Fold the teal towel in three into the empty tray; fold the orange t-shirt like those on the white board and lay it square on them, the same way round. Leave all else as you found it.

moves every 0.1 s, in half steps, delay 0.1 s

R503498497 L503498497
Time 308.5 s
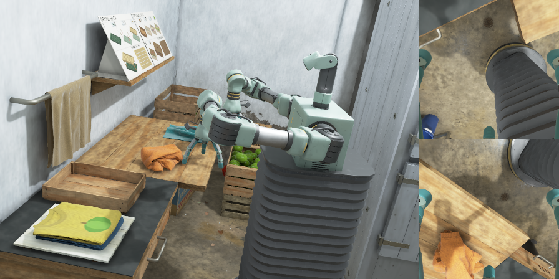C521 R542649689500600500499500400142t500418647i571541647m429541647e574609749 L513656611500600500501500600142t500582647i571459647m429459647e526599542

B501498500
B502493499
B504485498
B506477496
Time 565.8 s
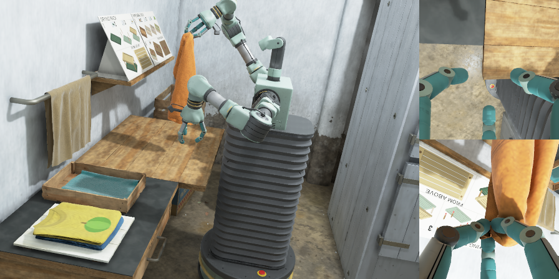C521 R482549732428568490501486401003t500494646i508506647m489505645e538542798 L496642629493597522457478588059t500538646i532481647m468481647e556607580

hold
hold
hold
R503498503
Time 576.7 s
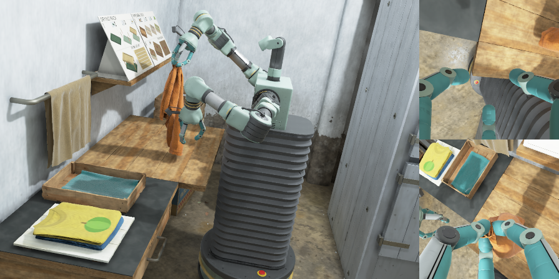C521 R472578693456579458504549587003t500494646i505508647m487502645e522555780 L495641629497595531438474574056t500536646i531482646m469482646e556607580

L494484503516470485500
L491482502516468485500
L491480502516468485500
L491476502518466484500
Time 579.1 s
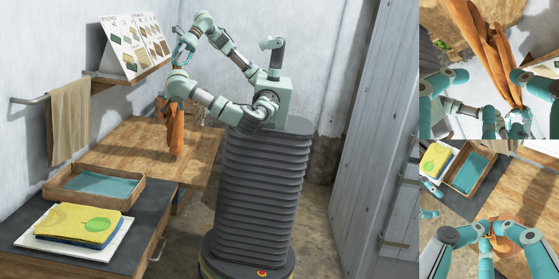C521 R472578693456579458504549587003t500494646i505508647m487502645e522555780 L477603647493544590400501492056t500536646i531482646m469482646e546602584

L485456549524506502500
L488460543520506504500
L490466536515504502500
L495478524510502502500
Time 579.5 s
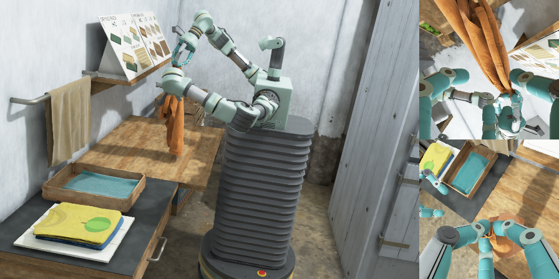C521 R472578693456579458504549587003t500494646i505508647m487502645e522555780 L474596655496531595400500496056t500536646i531482646m469482646e541600586

hold
hold
hold
L501498507500502500500t500497500i497502500m503502500
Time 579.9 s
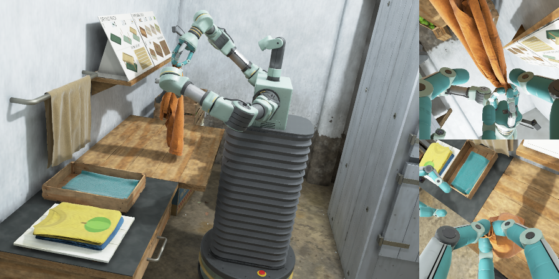C521 R472578693456579458504549587003t500494646i505508647m487502645e522555780 L473594657497528596400500497056t500536646i531482646m469482646e541600586

L501498513t500489500i491506500m509506500
L499500520500504500500t500494499i492505498m507505498
L499500523501506501500t500499500i499501500m501501500
L499502528503508500500t500496501i497501501m503501501
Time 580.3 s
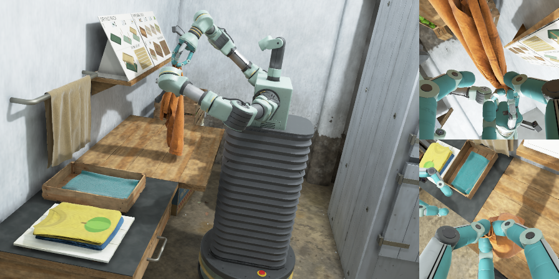C521 R472578693456579458504549587003t500494646i505508647m487502645e522555780 L473594659498528596400500498040t500529646i524486646m476486645e539600587

L497502532503508500500t500497501i498501501m502501501
L498504537501508499500t500496500
L498504540500510500500t500492497i490506496m510506496
L498504542500512500500t500484493i481511490m519511491
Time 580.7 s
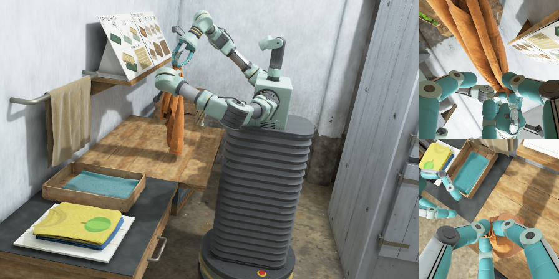C521 R472578693456579458504549587003t500494646i505508647m487502645e522555780 L472596666504526596400500504032t500524646i520488646m479488646e535599590

L498504542501512501500t500501501i501499501m499500501
L499506544503512500500m493496504
L501508545503510500500i511494505
L504506545501508499500t500503501e474494519
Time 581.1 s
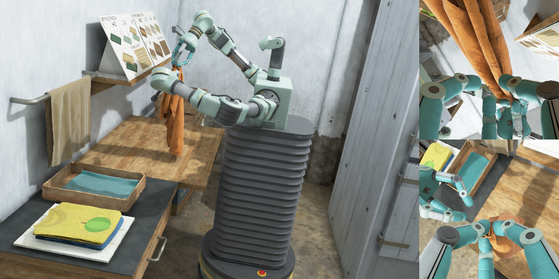C521 R472578693456579458504549587003t500494646i505508647m487502645e522555780 L471597672511525596401500511028t500523646i519489646m481489646e530599592

L505506544500506500500
L507506543
L507506540
L508506539
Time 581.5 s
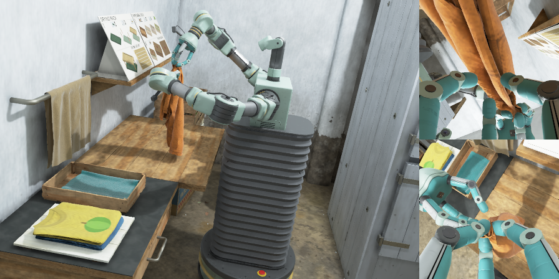C521 R472578693456579458504549587003t500494646i505508647m487502645e522555780 L472599681514525596401500515033t500525647i522488647m479488647e526598595

L510504534
L509504530
L507504526
L506504522
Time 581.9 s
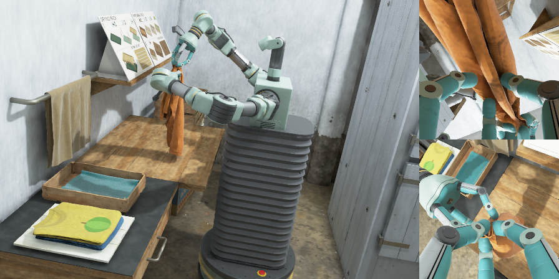C521 R472578693456579458504549587003t500494646i505508647m487502645e522555780 L473600686514525596401500515033t500525647i522488647m479488647e525599596

L508502517
hold
hold
hold
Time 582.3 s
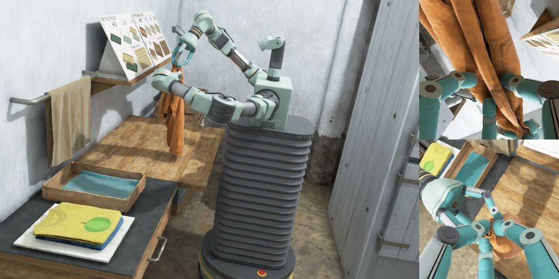C521 R472578693456579458504549587003t500494646i505508647m487502645e522555780 L473601688514525596401500515033t500525647i522488647m479488647e525599596

hold
hold
hold
hold
